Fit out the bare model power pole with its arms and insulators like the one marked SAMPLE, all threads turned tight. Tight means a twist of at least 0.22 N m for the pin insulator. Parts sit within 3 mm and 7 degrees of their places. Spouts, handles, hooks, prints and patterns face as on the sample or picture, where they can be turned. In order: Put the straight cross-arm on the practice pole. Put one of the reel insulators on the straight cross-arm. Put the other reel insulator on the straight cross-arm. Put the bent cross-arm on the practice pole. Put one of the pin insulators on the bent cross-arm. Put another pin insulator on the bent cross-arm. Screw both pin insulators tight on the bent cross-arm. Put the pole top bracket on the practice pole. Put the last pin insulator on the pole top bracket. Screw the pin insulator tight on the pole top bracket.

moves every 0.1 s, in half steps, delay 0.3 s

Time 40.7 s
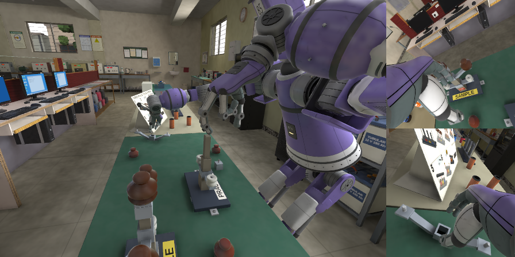C519 R438595509475597505519500598048t515515624i524578625m506579625r490540566e517537502 L517531344500600500589500546066t515494624i524413625m506412625r490460566e588503300

R498524499t500505500i500495500m500495500 L501524494
R497546501t500505500e497512485 L503550488
R499556502t500504500i500496500m500495500 L505574480
R500550500t500504500i500496500m500495500 L506586478
R501540498t500504500i500496500m500495500 L509594477
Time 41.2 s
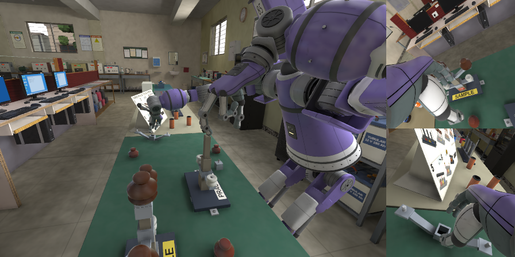C519 R438597509475597505519500598044t515517624i524576625m506576625r490540566e517538501 L517533344500600500589500546066t515494624i524413625m506412625r490460566e588504300

R500524500t500504500i500496500m500495500 L509596477e535530492
Rt500504500i500496500m500495500 L507592476e533524496
Rt500504500i500496500m500495500 L507594476
R500502500t500504500i500496500m501500500 L507594476
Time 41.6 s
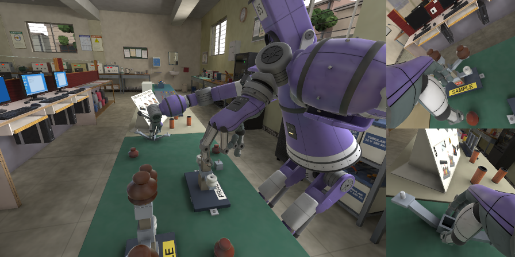C519 R438608509475597505519500598033t515522624i524570625m506570625r490540566e517542496 L519551339500600500589500546066t515494624i524413625m506412625r490460566e595512298

R500502500t500499500i500496500m500501500 L507594476
Rt500504499i499499500m500498499 L507592476
Rt500510498i499496499m500494499r500501498 L508588479
Rt501518495i499494498m500491497r500500497 L507576481
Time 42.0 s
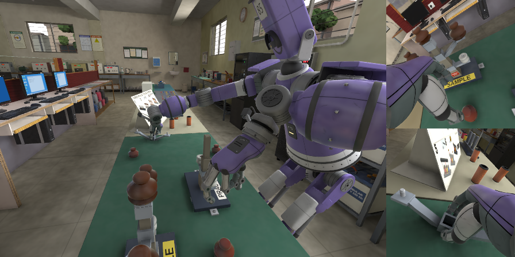C519 R438609509475597505519500598027t515525625i524566625m506566626r490540566e517542496 L520571334500600500589500546066t515494624i524413625m506412625r490460566e601518297

R500496500500498500500t501518495i499493498m500491497 L506558485
R501472498500494500500t501518495i499492498m499491497r500500497 L502528492
R505442491500486500500r500500497 L501510498
R518426473499476502500
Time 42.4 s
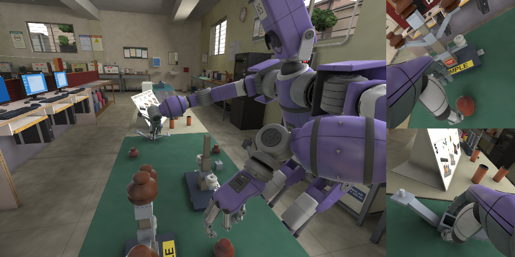C519 R438609509475597505519500598025t515526624i524565625m507566625r490540564e517542496 L522590329500600500589500546066t515494624i524413625m506412625r490460566e603522297

R532426454499466502500r500500497
R543436437500462500500
R548446429499462497500e522474545
R551456421499462497500r500501498e518476533
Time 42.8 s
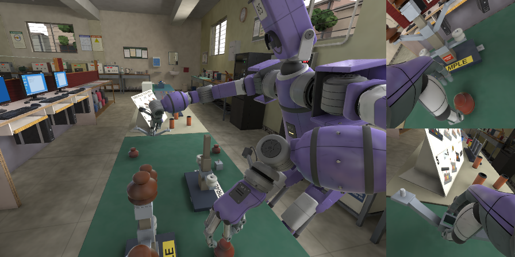C519 R440599506474596502508500600024t515527624i524565625m506565626r490540561e520538505 L522594328500600500589500546066t515494624i524413625m506412625r490460566e603523297

R552462419498462499500e514482524
R553464417498462499500e512488519
R552466422501464498500r500501499e506490510
R551464416500462500500e501488505 Le497494501
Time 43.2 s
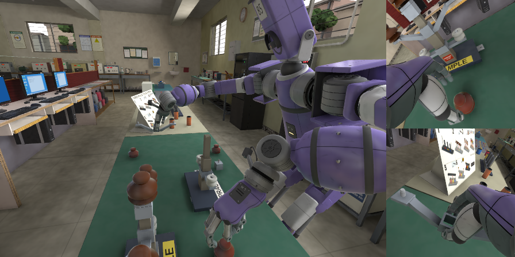C519 R450587492474597495480500598024t515527624i524565625m506565626r490541558e525533516 L522594328500600500589500546066t515494624i524413625m506412625r490460566e603523297

R550466418498462499500
R552466419498462499500r500501499
R551466421499462497500
R551464416501462498500 L500500500
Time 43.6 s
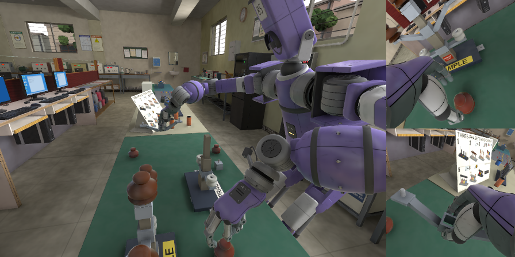C519 R461579474476596489454499589024t515527624i524565625m506565626r490542557e527530519 L522594328500600500589500546066t515494624i524413625m506412625r490460566e603523297

R551464416500462500500e483488481
R552464419498462499500e483486478
R551464421498462499500e480484475
R551466421498462499500e478486471
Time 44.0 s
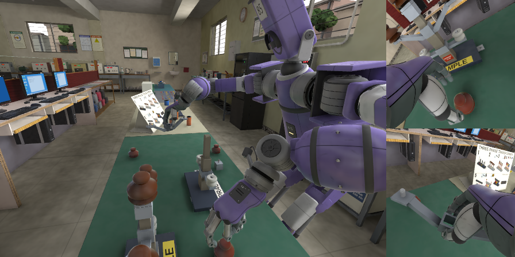C519 R472572456481597483431499572024t515527624i524565625m506565626r490543556e525529517 L522594328500600500589500546066t515494624i524413625m506412625r490460566e603523297

R552466419500462500500e475486460
R550464418500462500500e473486454
R550464418500462500500e473484454
R553464417499462497500e474484450
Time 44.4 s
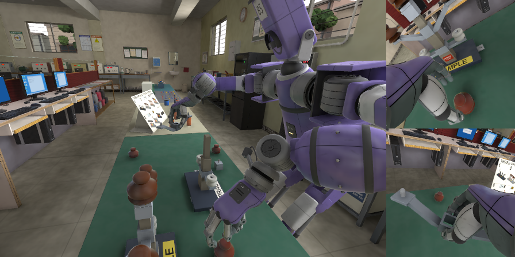C519 R484564439487597477413500550024t515527624i524565625m506565626r490543556e521526511 L522594328500600500589500546066t515494624i524413625m506412625r490460566e603523297

R553462417498462499500e475482444
R550464418500462500500e476484442
R549466420500462500500e480482440
R550466418498462499500e483476437
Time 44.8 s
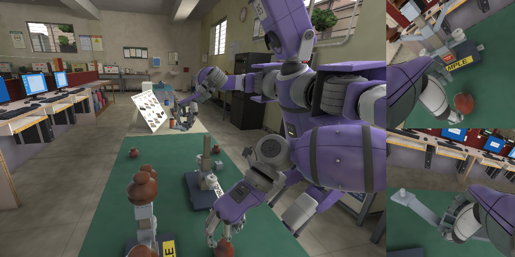C519 R495557421494597475403500524024t515527624i524565625m506565626r490543556e515522501 L522594328500600500589500546066t515494624i524413625m506412625r490460566e603523297

R550474422498464499500
R542488436500470500500
R530502453500478500500
R514506476
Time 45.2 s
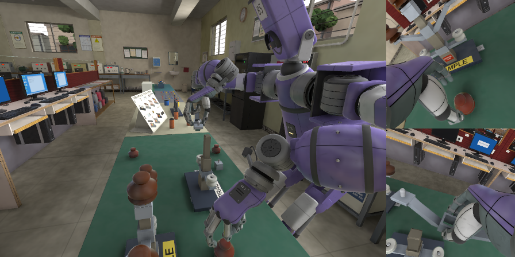C519 R506549403501597474400500496024t515527624i524565625m506565626r490543556e510518488 L522594328500600500589500546066t515494624i524413625m506412625r490460566e603523297

R505502491498496499500
hold
hold
R500508500499500502500 L500524500t500497500i500503500m500503500
